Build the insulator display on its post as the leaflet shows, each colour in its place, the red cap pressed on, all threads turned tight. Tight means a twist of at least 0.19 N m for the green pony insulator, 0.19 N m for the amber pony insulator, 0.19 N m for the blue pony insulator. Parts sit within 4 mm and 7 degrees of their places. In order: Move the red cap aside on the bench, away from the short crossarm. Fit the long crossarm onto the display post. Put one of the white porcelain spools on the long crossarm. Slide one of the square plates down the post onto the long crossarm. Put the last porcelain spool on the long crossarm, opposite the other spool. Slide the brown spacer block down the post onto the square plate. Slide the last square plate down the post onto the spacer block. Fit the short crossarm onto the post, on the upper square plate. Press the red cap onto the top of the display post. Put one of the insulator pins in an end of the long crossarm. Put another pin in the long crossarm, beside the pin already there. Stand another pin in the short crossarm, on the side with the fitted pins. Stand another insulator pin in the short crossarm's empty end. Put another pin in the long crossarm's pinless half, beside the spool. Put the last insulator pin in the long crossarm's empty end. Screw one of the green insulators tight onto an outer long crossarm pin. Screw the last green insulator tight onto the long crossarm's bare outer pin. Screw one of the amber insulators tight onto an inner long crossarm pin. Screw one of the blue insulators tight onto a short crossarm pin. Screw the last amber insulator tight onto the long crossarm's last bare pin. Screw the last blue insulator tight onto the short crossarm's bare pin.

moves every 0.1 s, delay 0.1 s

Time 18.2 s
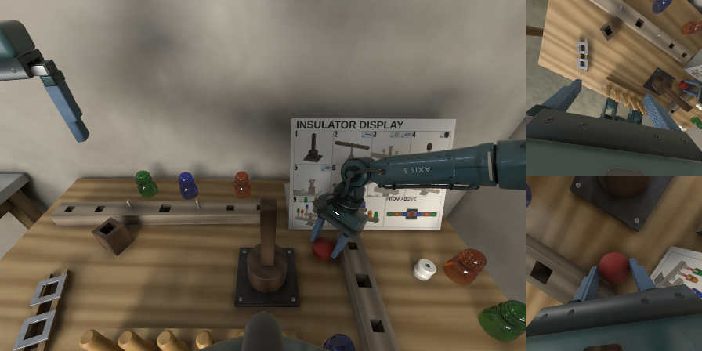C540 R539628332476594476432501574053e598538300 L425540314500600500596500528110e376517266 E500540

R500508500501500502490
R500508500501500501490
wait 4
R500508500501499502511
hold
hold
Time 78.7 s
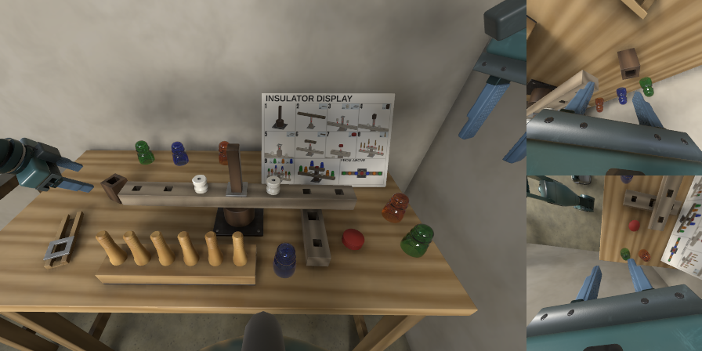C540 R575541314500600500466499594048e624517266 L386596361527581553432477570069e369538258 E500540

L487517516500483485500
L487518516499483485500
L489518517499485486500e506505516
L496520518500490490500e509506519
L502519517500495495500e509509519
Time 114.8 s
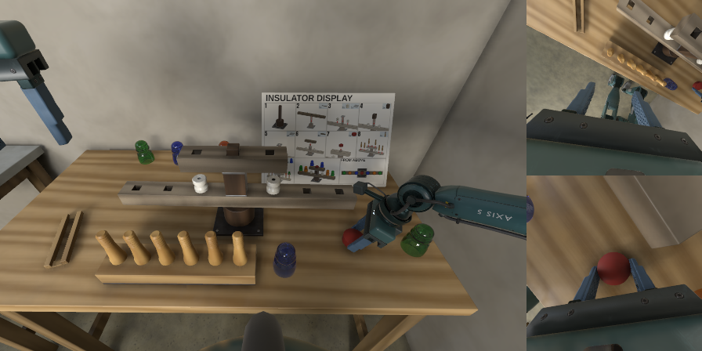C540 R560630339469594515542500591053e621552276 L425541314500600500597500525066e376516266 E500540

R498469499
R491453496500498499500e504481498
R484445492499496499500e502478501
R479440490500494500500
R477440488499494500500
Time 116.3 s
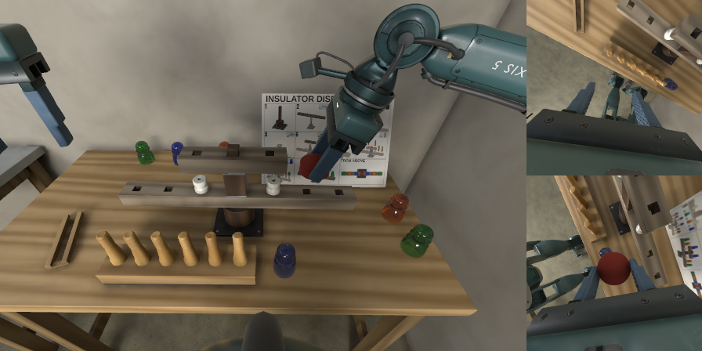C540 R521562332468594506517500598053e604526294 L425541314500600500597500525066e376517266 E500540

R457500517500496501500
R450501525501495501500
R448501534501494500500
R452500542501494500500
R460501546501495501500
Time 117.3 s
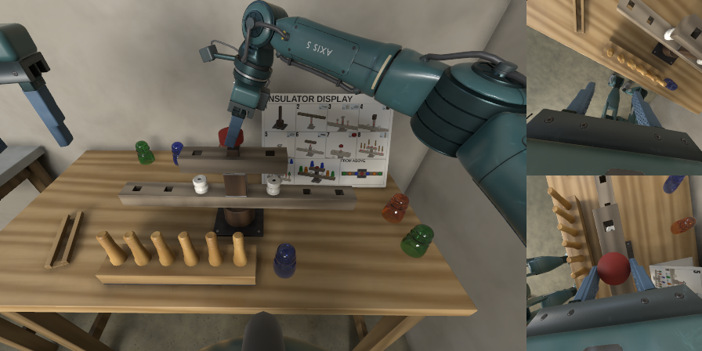C540 R483566360466594500501500600053e557527310 L425541314500600500597500525066e376517266 E500540

hold
hold
R502504500
R502507500499500501500
R502509500
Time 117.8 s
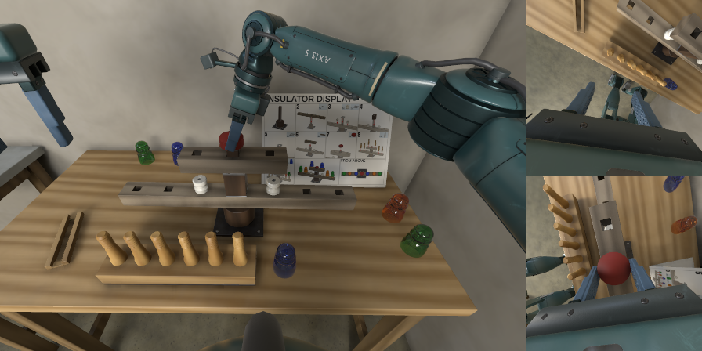C540 R483568360466594501501500600053e557529311 L425541314500600500597500525066e376517266 E500540

R501508500
R500505500
hold
hold
R500505500
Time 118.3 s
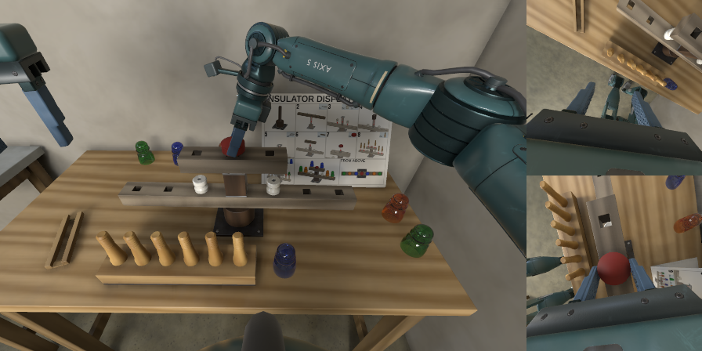C540 R483571360465594500501501600053e558531311 L425541314500600500597500525066e376517266 E500540

R500510500
R500513500
R500512500
R501517500
R501520500
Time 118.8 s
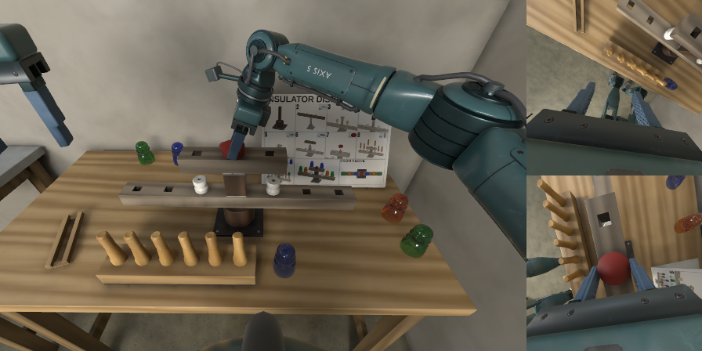C540 R483573361464593500501500600053e558532312 L425541314500600500597500525066e375517266 E500540

R501521500
hold
hold
R501515500
R501510500
R501504500
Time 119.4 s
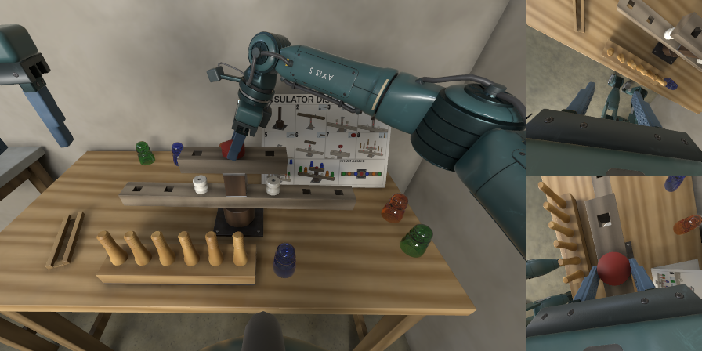C540 R483574361463593501502499600053e559533312 L425541314500600500597500525066e375517266 E500540

R501499500
R501498500
hold
hold
R501498500499500500513
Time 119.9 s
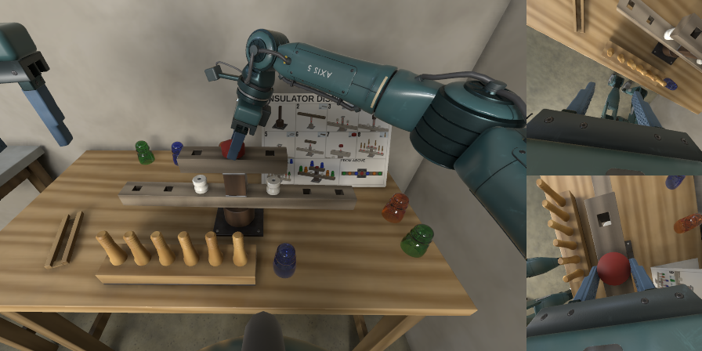C540 R483573360465594501501500600053e559532311 L425541314500600500597500525066e376517266 E500540

hold
hold
hold
R500492499 L498509501500493500496
R501478499 L496523504500481500500
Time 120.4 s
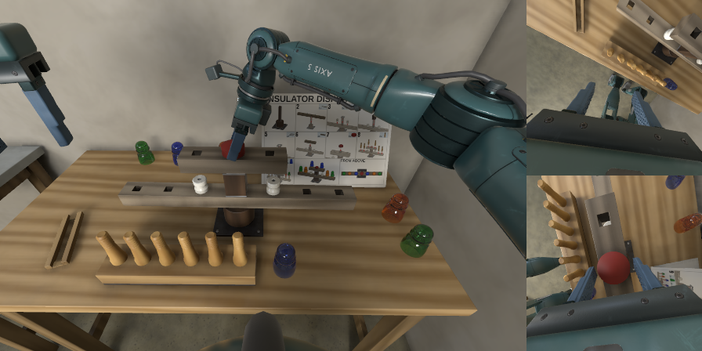C540 R483573361464593500501500600066e558532311 L425541314500600500597500525066e376517266 E500540

R512470494500500498500 L493540506499468500493
R532472484500500496500e532479494 L490552508499458500493
R549477476500500495500e550483491 L489560509500452500493
R558482471500500494500e556487487 L489562510500450501493
R559485470499500493500e553490484 L489561510500450501493
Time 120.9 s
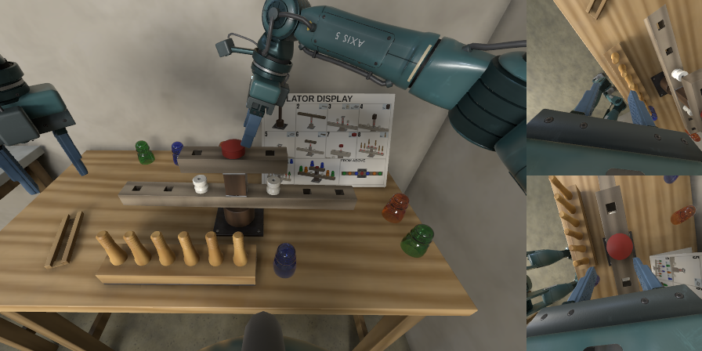C540 R495560355469595500501500600066e569523309 L421562317500600500567500575052e372524263 E500540

R560487469499500493500e552492480 L489560510500451500494
R560487469499500493500e548492477 L492553507501462500500
R560487469499500492500 L495542504501479500500
R560486470499500492500 L498526501500492500500
R560486470500499493500 L499512500500498500500
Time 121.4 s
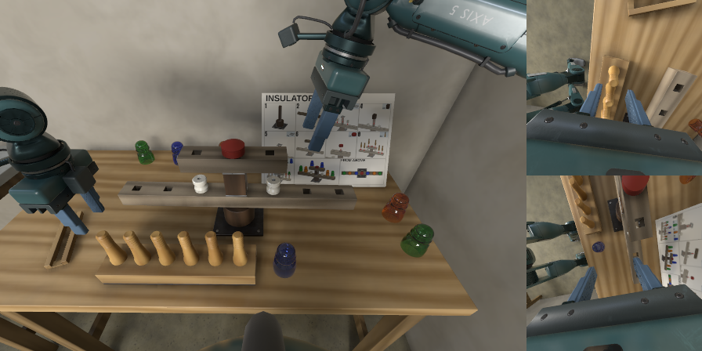C540 R525553339480598501502500600066e595519298 L416590321500600500502500600042e370532262 E500540

R561487470499499493500
R561486469499500493500
R560486470499500493500e533498463
R559486470500500493500e531494458
R553488473500500493500e525494461
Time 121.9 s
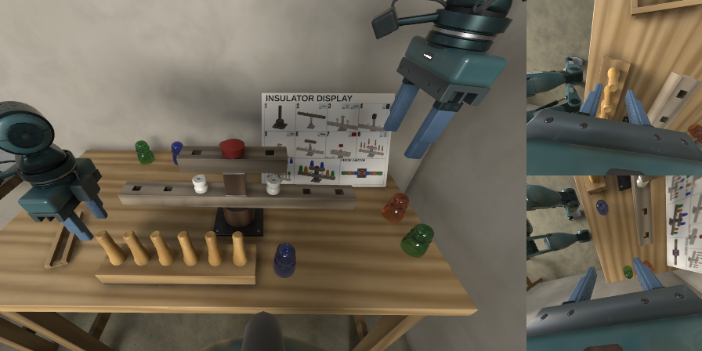C540 R556545324492600501501500600066e615519281 L416594321500600500500500600042e370533262 E500540

R544490478499500494500e518497468
R529494486499500496500e511499479
R513497494
hold
R500500500
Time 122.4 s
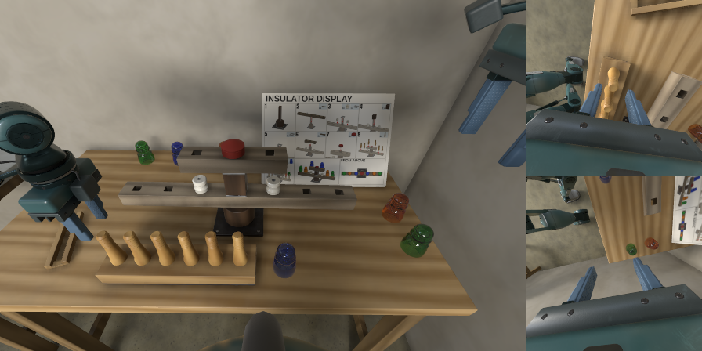C540 R575541314500600500502500600066e624517267 L416594321500600500501500600042e370533262 E500540

hold
L501505500
L502514499
L502523499
L501527499
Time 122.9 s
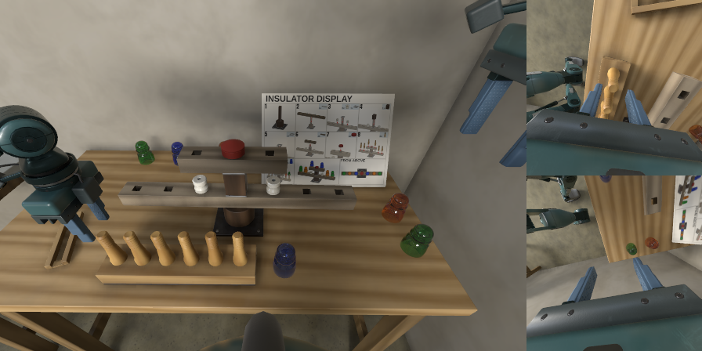C540 R575541314500600500501500600066e624517267 L417596321500600500501500600042e370533262 E500540

L500525500
L500519500
L500512500
hold
hold
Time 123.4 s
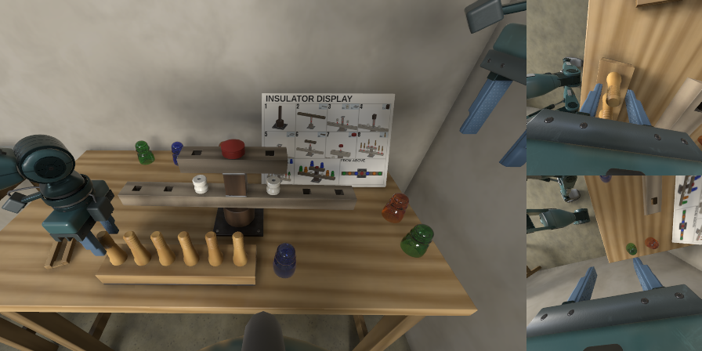C540 R575541314500600500501500600066e624517267 L417607321500600500501500600042e371536263 E500540

hold
L500500500500501500493
hold
hold
L500500500500500500493
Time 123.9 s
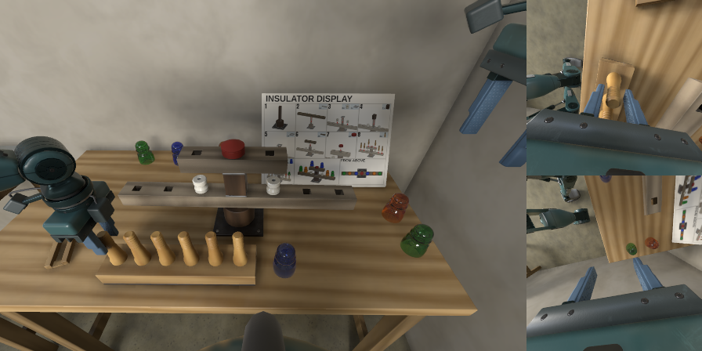C540 R575541314500600500501500600066e624517267 L417607321500600500502500600035e371536263 E500540

hold
L500500500500500500493
hold
L500500500500500500493
hold
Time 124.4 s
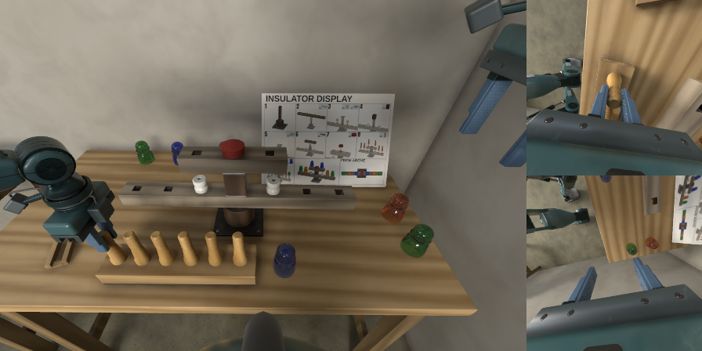C540 R575541314500600500501500600066e624517267 L417607321500600500502500600022e371536263 E500540

hold
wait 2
L500487500
L500473500e499491496
L500458504e500488498
L500452511e503485504
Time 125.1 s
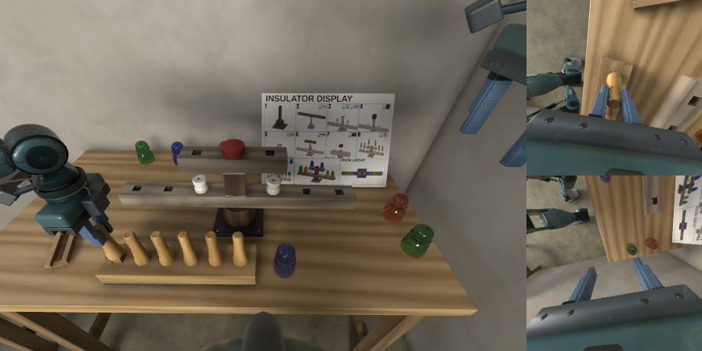C540 R575541314500600500501500600066e624517267 L417600321500600500502500600021e371535263 E500540

L499457531
L498466551
L498473562500501500500
L499475563
L498477561501501500500e535487542
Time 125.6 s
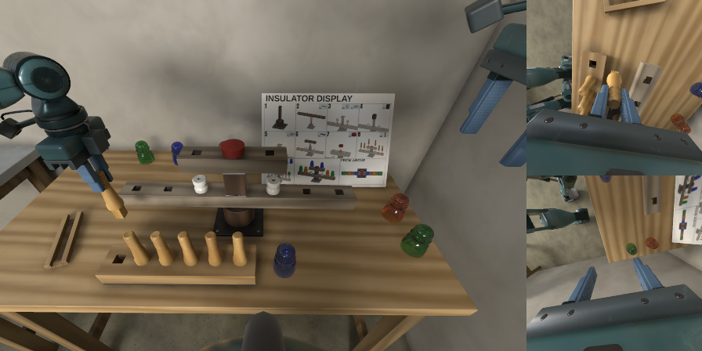C540 R575541314500600500501500600066e624517267 L416581342500600499502501600021e378527275 E500540

L498481557e538488540
L498498540501501500500
L499514520
L498516506
L499506502
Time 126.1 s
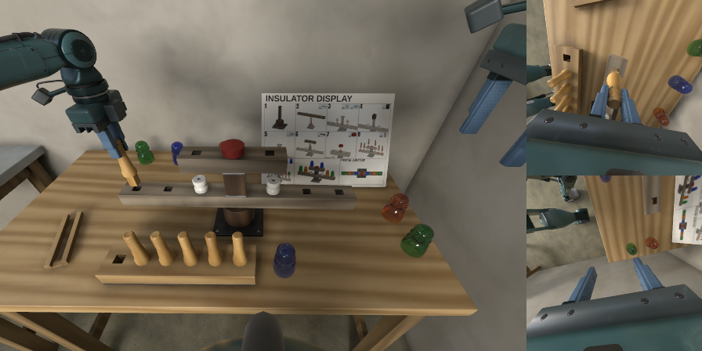C540 R575541314500600500501500600066e624517267 L415578363500600500503500600021e392524291 E500540

hold
hold
L499505500499501500500
L499509500499502500500
L499511500
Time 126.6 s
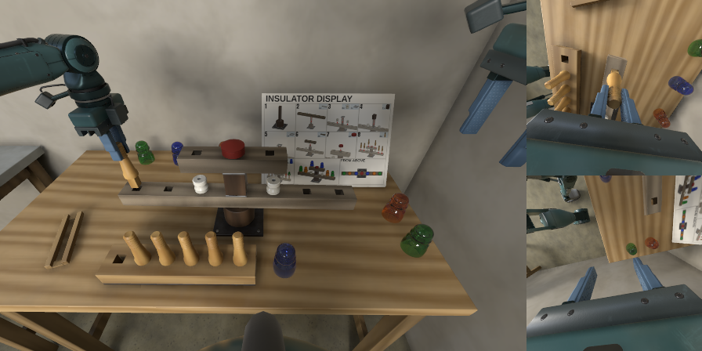C540 R575541314500600500501500600066e624517267 L415580363500600499504501600021e392525291 E500540

L500509500
hold
L500502500
hold
hold
L500508500
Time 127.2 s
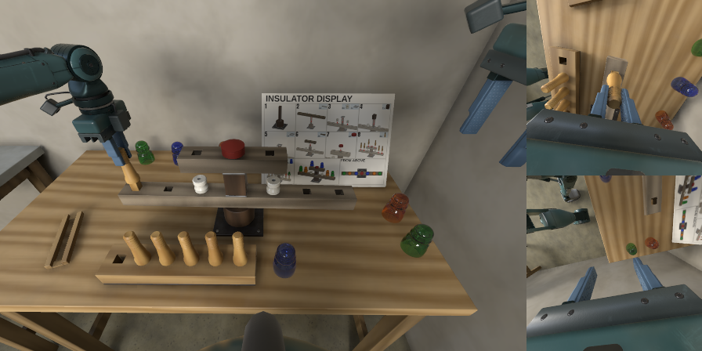C540 R575541314500600500501500600066e624517267 L415583363500600499505501600021e392527292 E500540

L500517500
L500520500
L500516500
L500509500
hold
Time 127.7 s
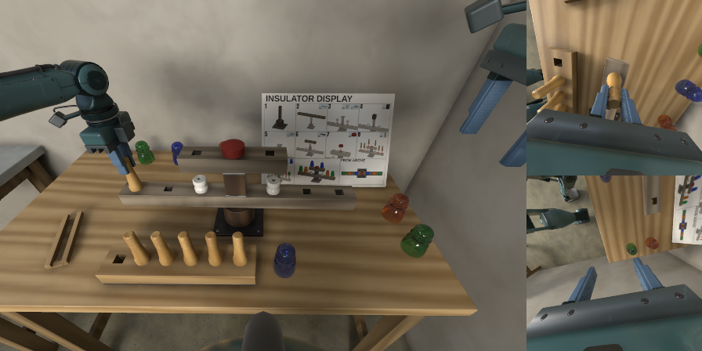C540 R575541314500600500501500600066e624517267 L415591363500600499505501600021e392530292 E500540

hold
L500501500500500500513
hold
hold
hold
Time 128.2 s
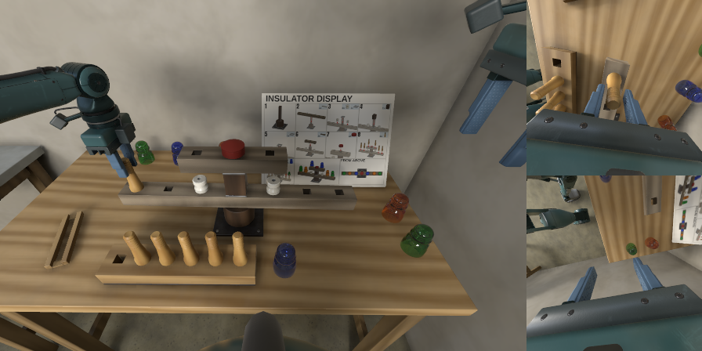C540 R575541314500600500501500600066e624517267 L415591363500600500505500600034e392530292 E500540

L500497500
L500485500
L501471497500501500505
L505462485500500500500e492482488
L510460471500499500506e485480480
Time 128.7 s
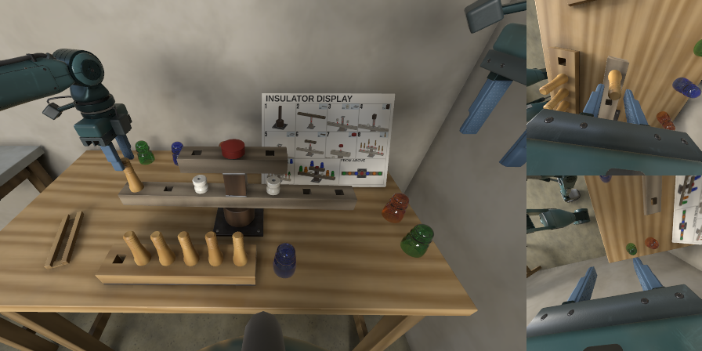C540 R575541314500600500501500600066e624517267 L415583362500600500506500600039e392528291 E500540

L515469458e479486474
L517481452500499500500e478493473
L515493456e481498476
L513501462500499500500e485501480
L514514462499498500500
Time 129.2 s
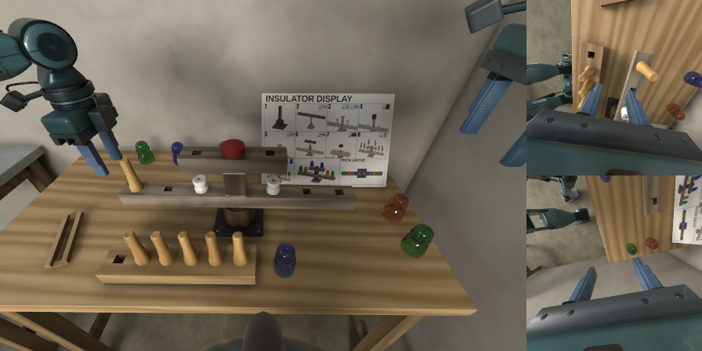C540 R575541314500600500501500600066e624517267 L422572341500600500504500600042e382522279 E500540

L515526458499498500500
L514537459499498500500
L512541466500499500500
L508538480500499500500
L504530491
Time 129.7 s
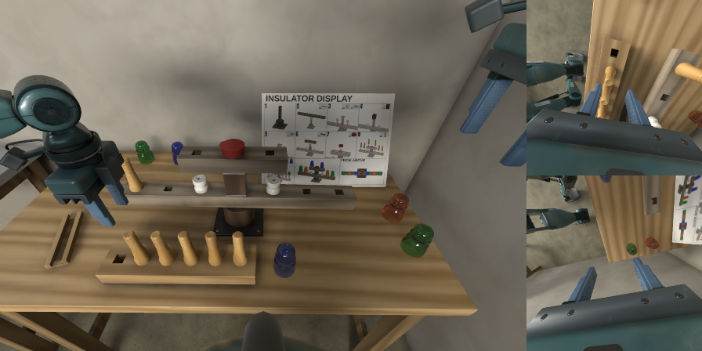C540 R575541314500600500501500600066e624517267 L429588322500600500501500600042e375528271 E500540

L501517498
hold
hold
L500500500
L500502500
L502509500e501499502
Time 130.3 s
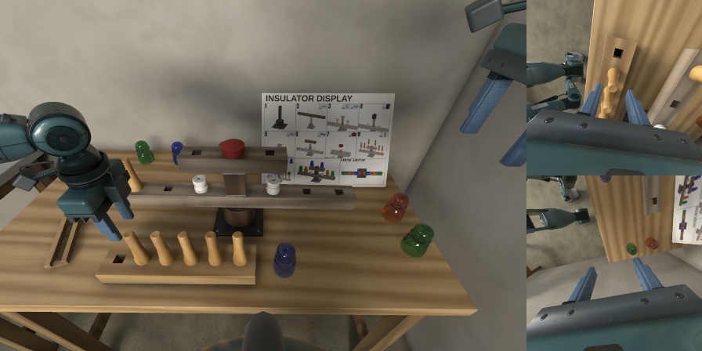C540 R575541314500600500501500600066e624517267 L430594321500600500501500600042e375531270 E500540

L503518499e502501504
L502524499
L501526499
L500521500
L500515501
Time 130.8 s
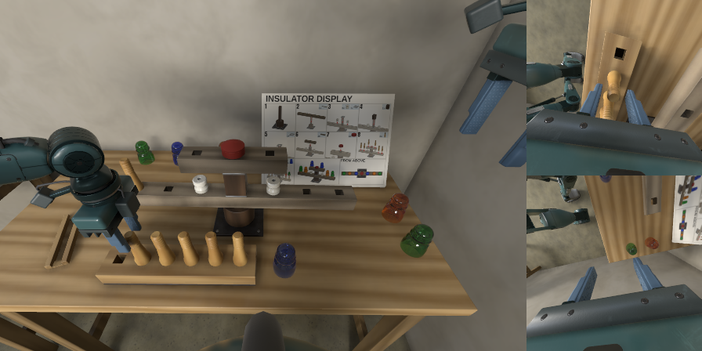C540 R575541314500600500501500600066e624517267 L431604320500600500501500600042e375533272 E500540

L500508500
hold
hold
L500499500500500500493
hold
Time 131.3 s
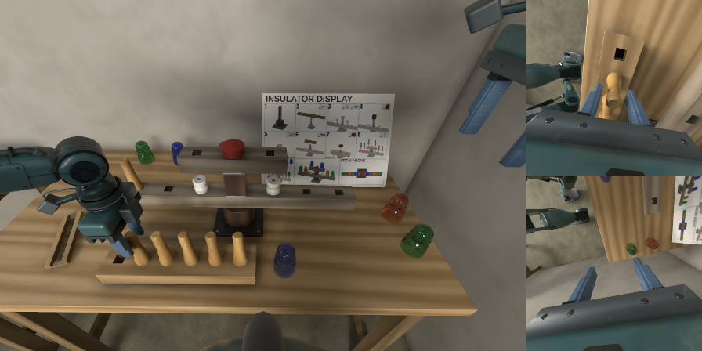C540 R575541314500600500501500600066e624517267 L431607320500600500501500600042e375534273 E500540

L500500501500500500493
L500500500500500500493
L500500500500500500493
L500500500500500500493
L500500500500500500493
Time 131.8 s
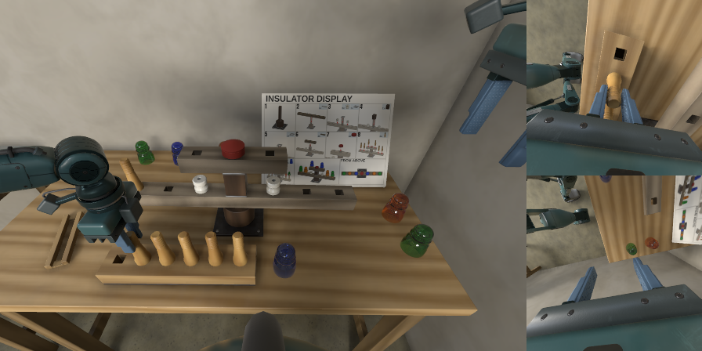C540 R575541314500600500501500600066e624517267 L431607320500600500501500600022e375534273 E500540

L500500500
hold
L500500500500500500493
L500500500500500500504
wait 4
L500487500
L500473501
L501458504
L501453510e504482502
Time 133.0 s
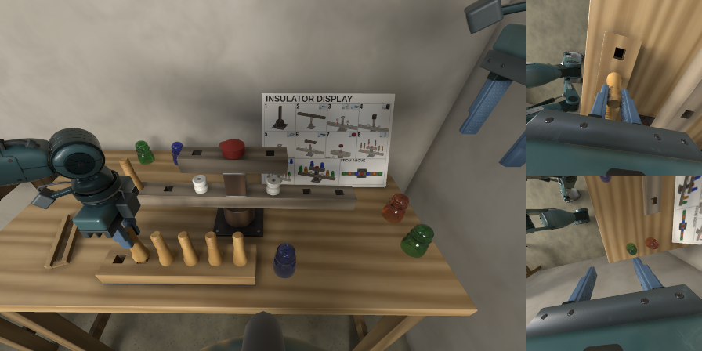C540 R575541314500600500501500600066e624517267 L431602321500600500501500600021e375533272 E500540

L504457530500501500500
L507466550
L509473561
L508476563500501499500
L508477561e539489537
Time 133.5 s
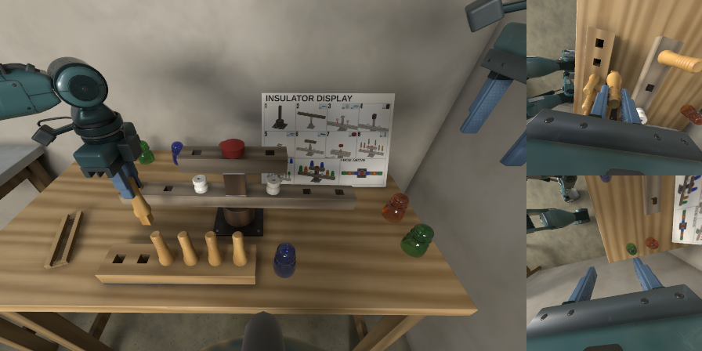C540 R575541314500600500501500600066e624517267 L433582339500600500501500600021e384524282 E500540

L507481556e540491533
L505498539
L502514520
L499515506
L499507502500501500500
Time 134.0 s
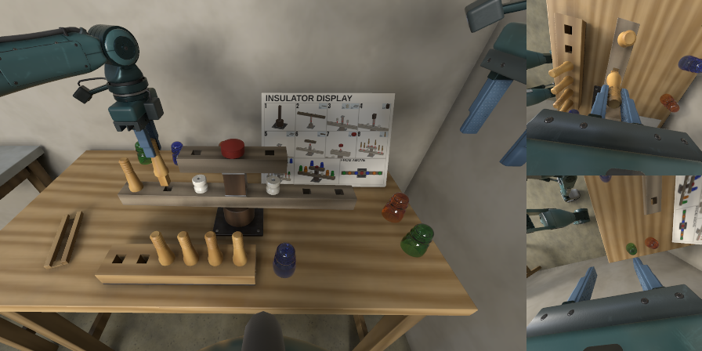C540 R575541314500600500501500600066e624517267 L436577362500600500502500600021e399523296 E500540

hold
L500500500500500500500
hold
hold
L500504499501501501500
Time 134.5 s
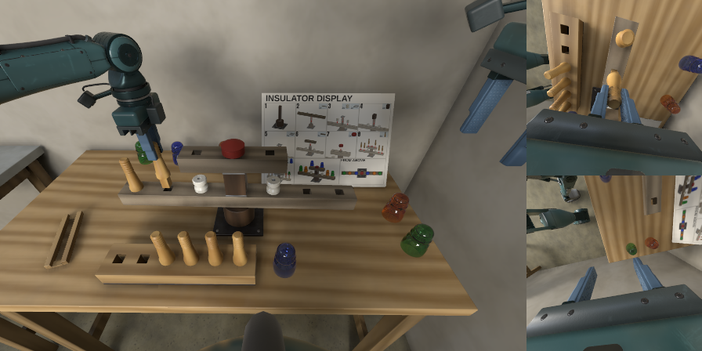C540 R575541314500600500501500600066e624517267 L436579362500600500503500600021e399523296 E500540

L501508499501502501500
L500510499501502501500
L500508500
L500505500
hold
